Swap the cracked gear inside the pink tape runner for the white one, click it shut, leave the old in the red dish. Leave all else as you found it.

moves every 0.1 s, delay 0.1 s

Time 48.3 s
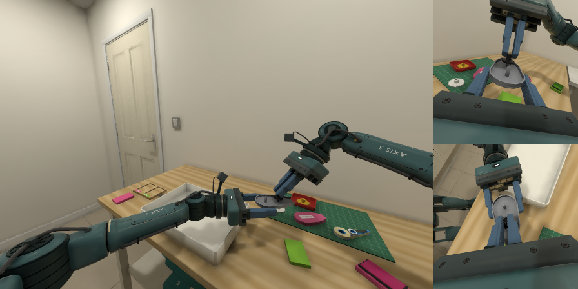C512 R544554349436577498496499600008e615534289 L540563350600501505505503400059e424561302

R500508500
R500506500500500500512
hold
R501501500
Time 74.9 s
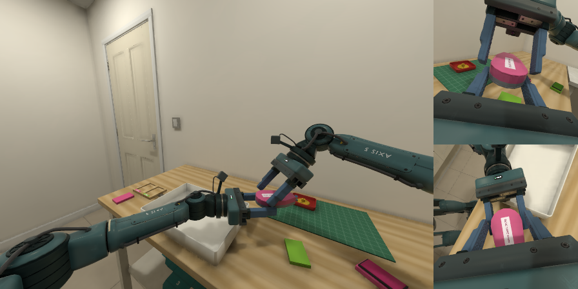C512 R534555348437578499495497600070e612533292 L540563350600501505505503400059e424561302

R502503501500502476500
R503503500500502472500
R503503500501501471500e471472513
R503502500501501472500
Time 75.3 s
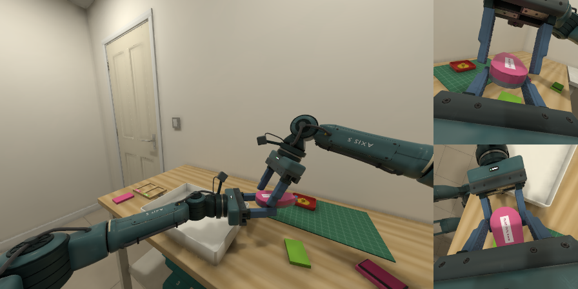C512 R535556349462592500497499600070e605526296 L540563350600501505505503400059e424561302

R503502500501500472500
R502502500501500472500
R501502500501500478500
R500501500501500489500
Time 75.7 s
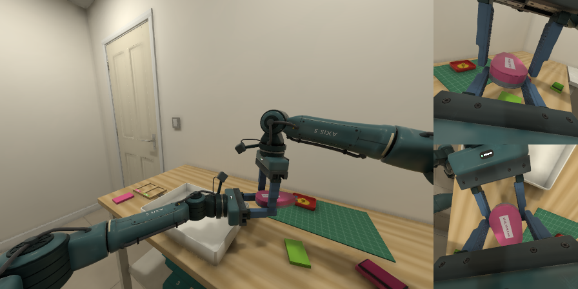C512 R536557349501600501497499600070e592516301 L540563350600501505505503400059e424561302

R501502500500500497460
R501501500500500500460
R500501500500500500460
R500500500500500500460
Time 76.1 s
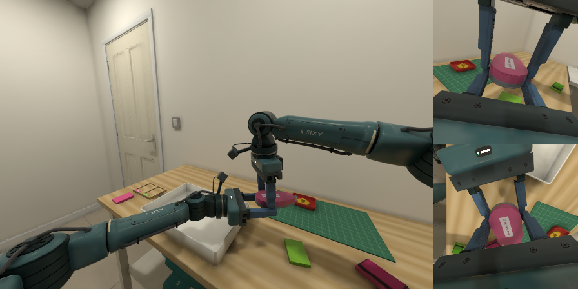C512 R536558349511599502497499600060e588514302 L540563350600501505505503400059e424561302

R500500500500500500490
R500500500500500500490
R500500501500500500490
hold
hold
R500500500
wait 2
L500500499500500500515
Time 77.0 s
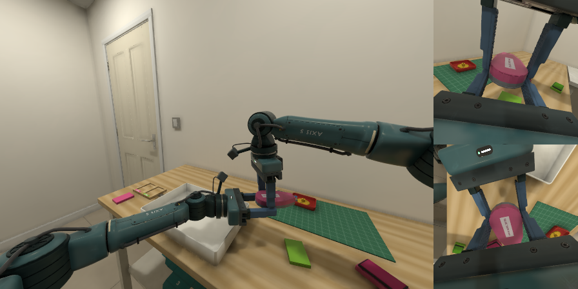C512 R536558349511599501497499600059e588514302 L540563350600501505505503400059e424561302

hold
hold
hold
L490501500
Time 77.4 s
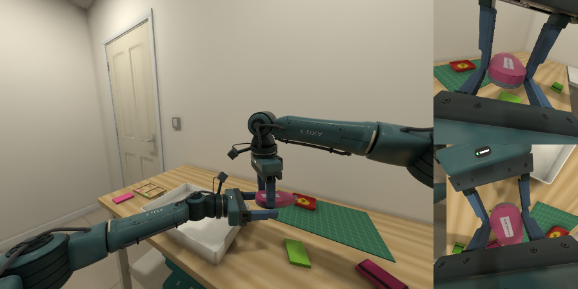C512 R536558349511599502497499600059e588514302 L540563349600501505505503400074e423561302

L472502499
R505501501 L455501498
R514503504500498500500 L448499497e458496484
R530507509500495500500 L458498497
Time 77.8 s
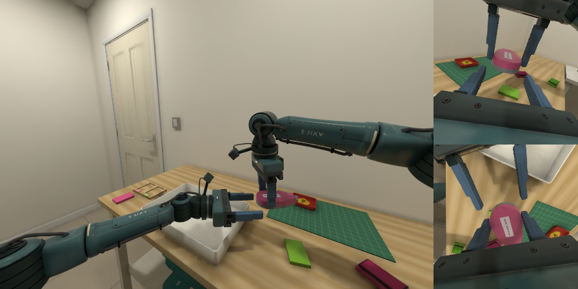C512 R538558349511599502497499600059e589515302 L527564349600501506506503400074e415562299

R545511513500490500500e527511489 L479498498
R556514516500486500500e531514486
R560515517500483500500e530516486
R561515517500481499500e527517486
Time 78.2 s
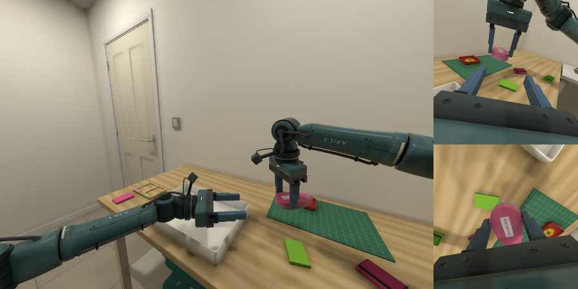C512 R557563354510599503481499598059e598519298 L518563348600501505505503400074e406561296

R560515518500480499500e523516487
R561515518499478500500
R561515518499478500500
R560515517500478499500
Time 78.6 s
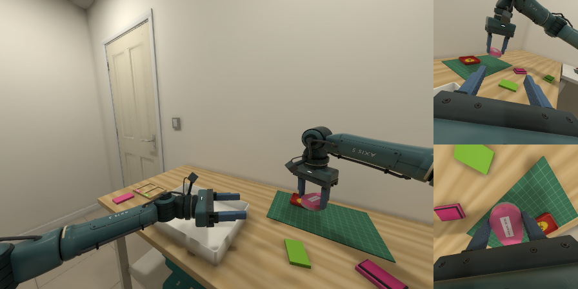C512 R582570362508600505453499588059e608526293 L519563348600501505505503400074e406561296

R560515518500478499500
R560516518500479499500
R560518518500480499500
R555522516500483499500
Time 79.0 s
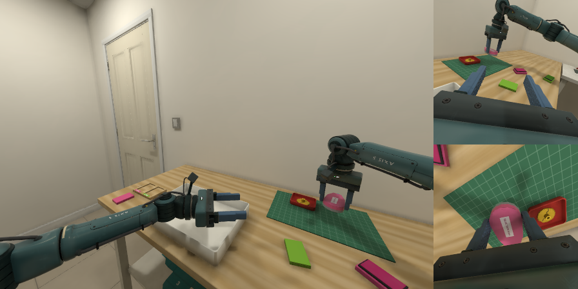C512 R607577369507600507429500571059e612532291 L519563348600501505505503400074e406561296

R545526514500486499500
R531527510500490499500
R516524506500494500500
R505518503
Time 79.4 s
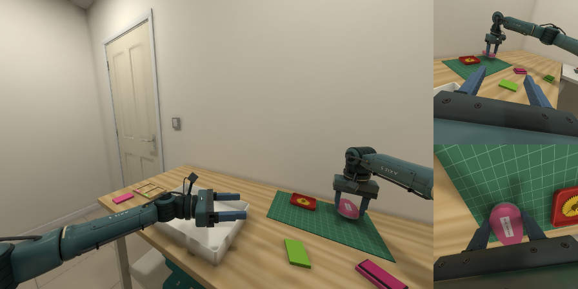C512 R624588373506600508418500557059e611538295 L519563348600501505505503400074e406561296

R500512501
R499507500
hold
R499502500500500500500
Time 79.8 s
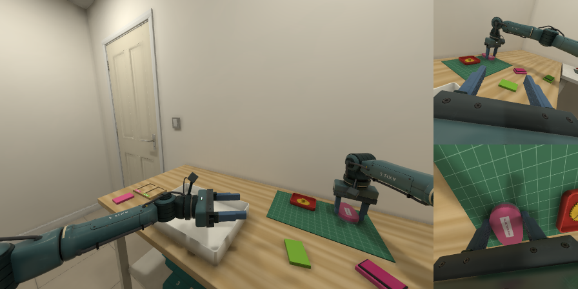C512 R625592374506599508417500556059e611540295 L519563349600501505505503400074e406561296

hold
hold
R500502500500500501515
hold
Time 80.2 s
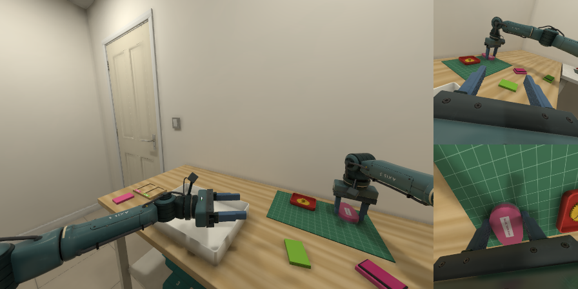C512 R625592374506599508417501556064e611540295 L519563348600501505505503400074e406561296

hold
hold
R499494500e499494499
R500483499
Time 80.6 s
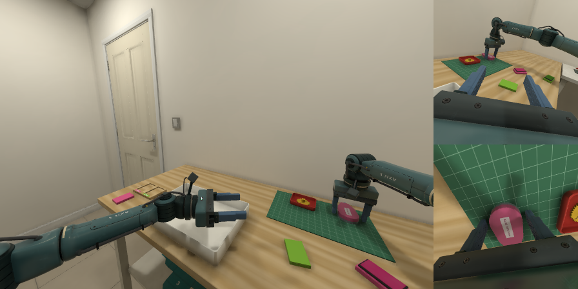C512 R625592374506599508417500556074e611540295 L519563348600501505505503400074e406561296

R500475495
R502474488
R503472478
R504467469
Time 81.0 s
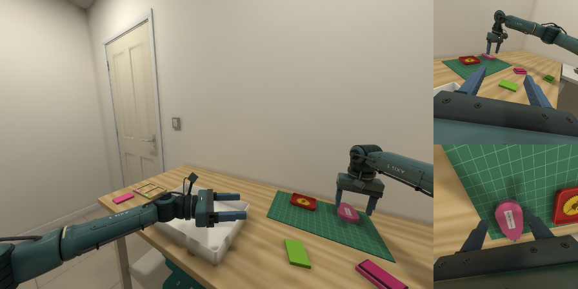C512 R625583370506599508417500556074e612536293 L519563348600501505505503400074e406561296

R504471471
R503485484
hold
hold
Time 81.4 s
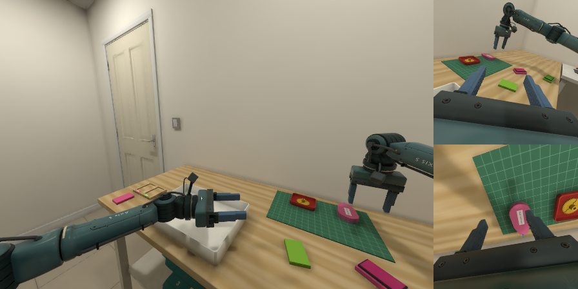C512 R627573361506599509417500556074e619534284 L519563348600501505505503400074e406561296

hold
hold
hold
hold
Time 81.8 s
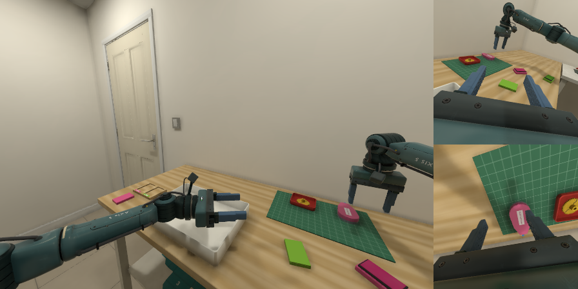C512 R627574361506599508417500556074e619534284 L519563348600501505505503400074e406561296

hold
hold
hold
hold
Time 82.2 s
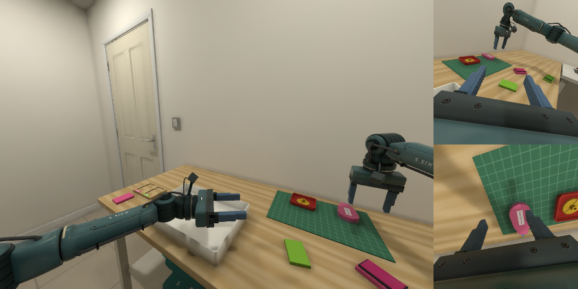C512 R627574361506599508417500556074e619534284 L519563348600501505505503400074e406561296

done
